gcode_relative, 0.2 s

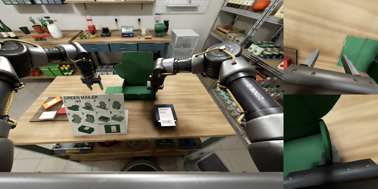R 649 -90 884, 44 0 -90, 1 -100 0, 9. L 632 342 917, 5 -1 -100, 3 -100 1, 72. Base. Head 0 49. Camera 124 1 1420, 66 0 -75, 0 -100 0

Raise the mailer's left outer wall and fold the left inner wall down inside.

T1 G91 G1 X0.0 Y0.0 Z0.0 A0.0 B0.0 C0.0 S7.9
T2 G91 G1 X-0.1 Y2.3 Z-1.2 A0.3 B0.0 C0.0 S71.9
